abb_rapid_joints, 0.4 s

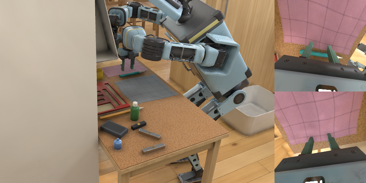R joints 132 55 -92 112 -83 89 -46, 493 -255 29, -2 7 -100, 98 22 0, 46. L joints 138 9 -98 100 -80 78 12, 450 -48 30, 0 -7 -100, -98 -22 1, 47. Torso joints 252. Base. Camera 845 1503 796, -25 -83 -50, -96 26 4
T_ROB_R: MoveAbsJ [132.0,55.4,-92.2,111.9,-83.0,88.5,-46.3], vmax, fine, tool0;
T_ROB_R: g_MoveTo 46.1;
T_ROB_L: MoveAbsJ [138.0,8.5,-97.6,99.6,-79.7,78.3,12.2], vmax, fine, tool0;
T_ROB_L: g_MoveTo 47.0;
Set_torso [252.4];
Set_base [0.0,0.0,0.0];

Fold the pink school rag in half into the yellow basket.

T_ROB_R: MoveAbsJ [130.1,55.5,-92.8,112.1,-84.7,86.9,-46.4], vmax, fine, tool0;
T_ROB_L: MoveAbsJ [136.4,8.4,-98.9,99.6,-81.4,77.0,12.4], vmax, fine, tool0;
Set_base [0.0,0.2,0.0];
